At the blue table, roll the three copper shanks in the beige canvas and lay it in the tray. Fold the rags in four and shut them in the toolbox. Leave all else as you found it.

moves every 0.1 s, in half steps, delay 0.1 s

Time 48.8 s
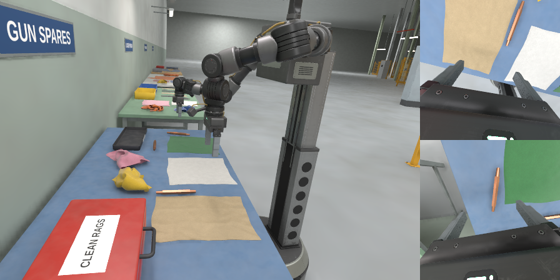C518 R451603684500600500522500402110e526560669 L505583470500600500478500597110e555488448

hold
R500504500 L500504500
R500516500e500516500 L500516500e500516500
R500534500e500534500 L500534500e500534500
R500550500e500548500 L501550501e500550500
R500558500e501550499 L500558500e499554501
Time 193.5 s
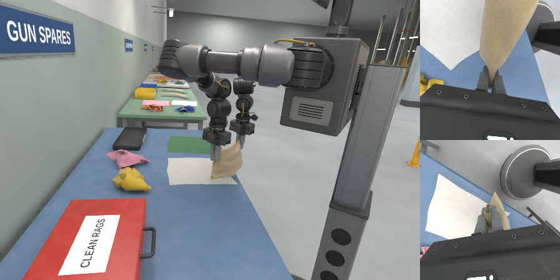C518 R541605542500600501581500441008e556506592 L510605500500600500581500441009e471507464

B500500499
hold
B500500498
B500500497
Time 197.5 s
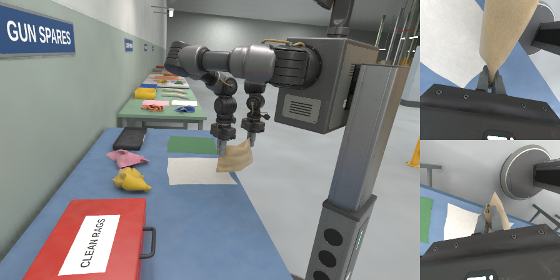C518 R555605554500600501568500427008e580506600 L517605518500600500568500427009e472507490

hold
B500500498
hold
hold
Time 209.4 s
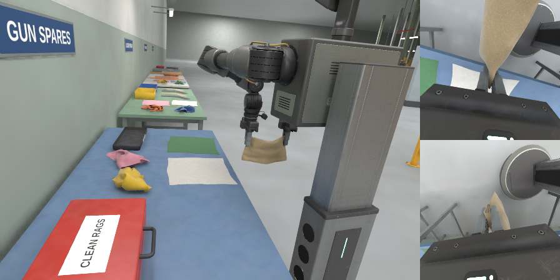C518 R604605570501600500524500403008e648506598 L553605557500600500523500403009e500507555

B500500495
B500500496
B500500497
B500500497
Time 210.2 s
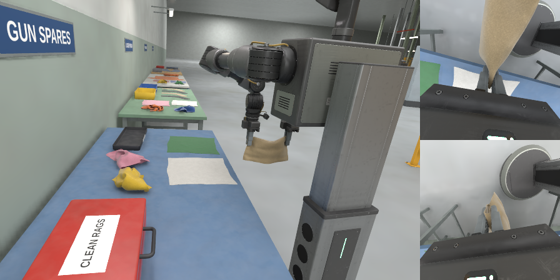C518 R605605570501600501522500402008e650506597 L554605558500600500522500402009e501507557

B522500500
B534500500
B545500500
B554500500
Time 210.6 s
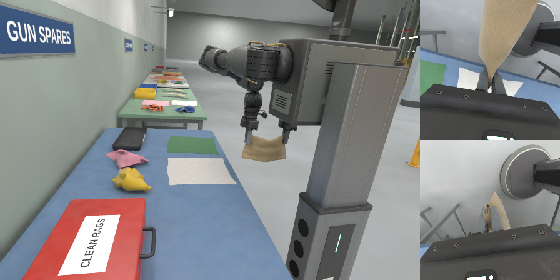C518 R603605579500600501522501402008e647506609 L552605567500600501521501402009e498507569

B560500501
B565500501
B568500501
B568500500
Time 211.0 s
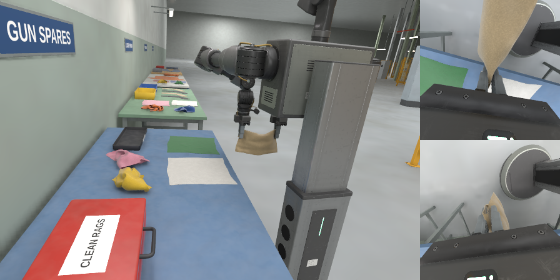C518 R595605607501600501522500402008e640506635 L544605595500600500522500402009e491507594

B566500500
R500498500 B562500500
B556500500
B547500500
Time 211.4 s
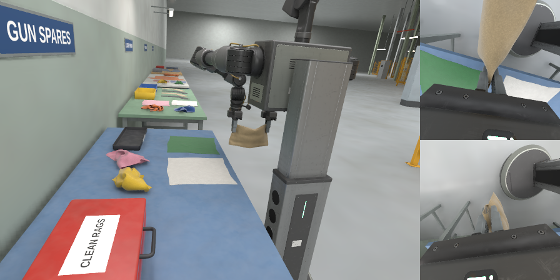C518 R589605631501600500522500402008e633506660 L538605619500600500522500402009e484507619

B537500500
B526500501
B515500500
hold
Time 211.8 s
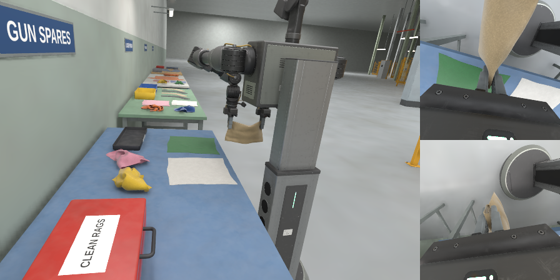C518 R585605644501600500522500403008e630506672 L534605633500600500522500402009e481507631

hold
B501500500
B503500500
B504500500
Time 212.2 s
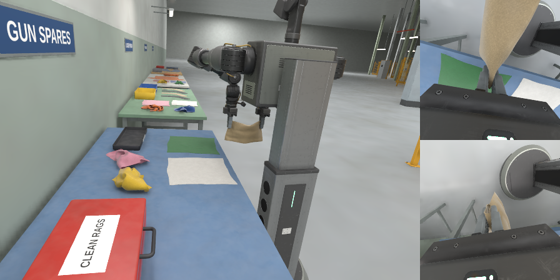C518 R586605644500600501522501403008e630506672 L534605632500600501522501402009e481507631

B505500500
B507500500
B508500500
B508500500
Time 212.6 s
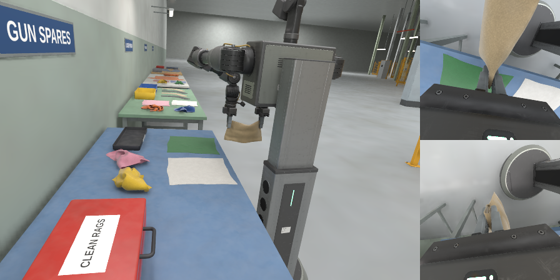C518 R585605647501600500522500403008e629506675 L534605635500600500522500402009e480507634

B508500500
B509500500
B510500501
B510500501
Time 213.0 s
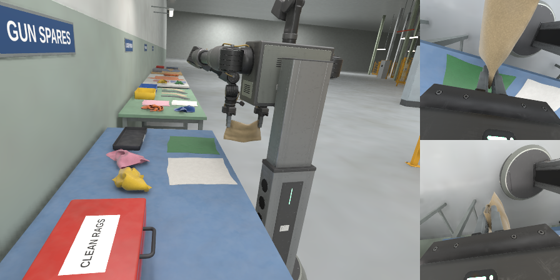C518 R584605651501600500522500403008e628506678 L532605639500600500522500402009e480507637

B511500500
B511500500
B498500500
hold
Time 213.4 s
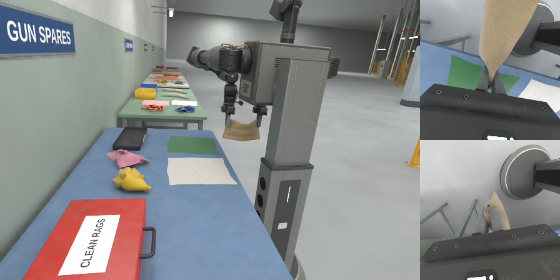C518 R583605655501600500522500403008e627506681 L531605643500600500522500402009e479506640

hold
hold
hold
hold
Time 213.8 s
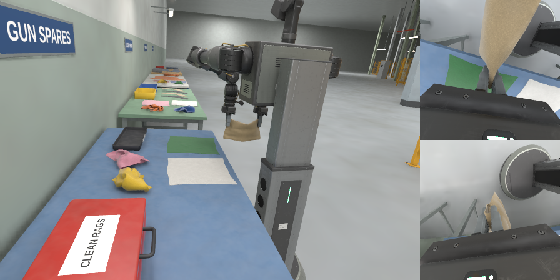C518 R583605651500600501522501403008e628506680 L532604639500600501522501402009e479507639

hold
hold
hold
hold
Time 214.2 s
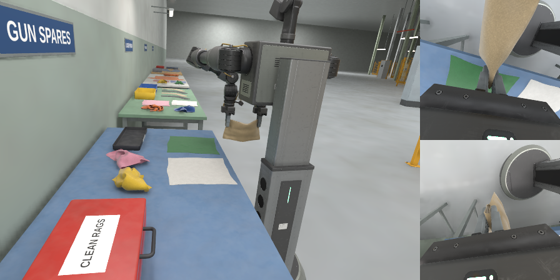C518 R583605653501600500522500403008e628506680 L532605641500600500522500402009e479507639

hold
hold
hold
hold
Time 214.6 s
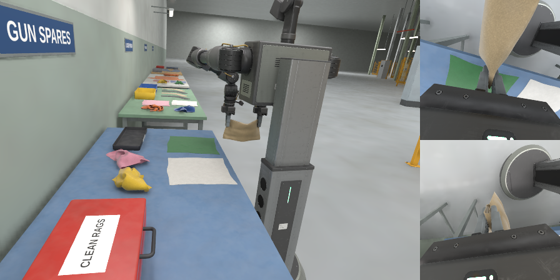C518 R583605653501600500522500403008e628506680 L532605641500600500522500402009e479507639

hold
hold
hold
hold
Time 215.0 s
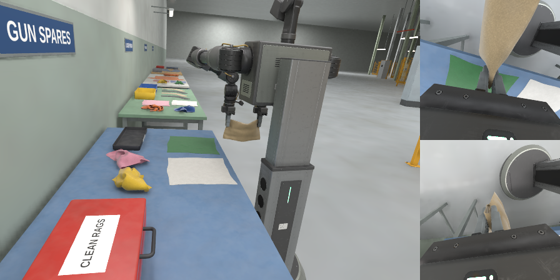C518 R583605652501600501522500403008e628506680 L532605641500600500522500402009e479507639

hold
hold
hold
hold
